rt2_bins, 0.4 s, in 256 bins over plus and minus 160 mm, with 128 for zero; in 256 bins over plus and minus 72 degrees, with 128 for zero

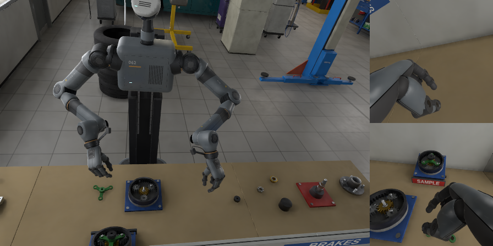R 498 -152 108, 4 52 -85, 99 -15 -4, 11, tips 17 27 124, 25 65 125, 6 44 75, -13 40 67. L 587 296 121, 11 -18 -98, -81 -58 2, 11, tips 17 -27 124, 25 -65 125, 6 -44 75, -13 -40 67. Base. Camera 1276 1 1034, -77 16 -62, 10 99 13

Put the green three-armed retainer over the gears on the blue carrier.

0 128 91 117 132 129 100 226 128 128 128 128 128 128 128 128 128 128 128 128 124 204 120 138 133 124 227 128 128 128 128 128 128 128 128 128 128 128 128 128 128 128
